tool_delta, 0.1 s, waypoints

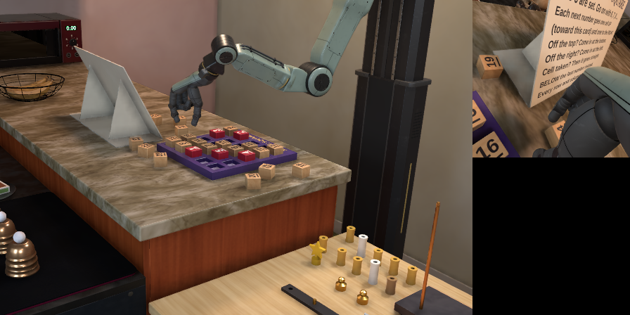R -142 509 1785, 0 100 0, -87 0 49, 27, tips 20 24 149, 20 88 150, 8 53 89, -13 48 79. Base. Camera 585, 1 33 94, 100 -4 0

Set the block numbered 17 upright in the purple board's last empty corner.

R437553509499500449499t500500500i499499500m500500501r500500500 B500500500
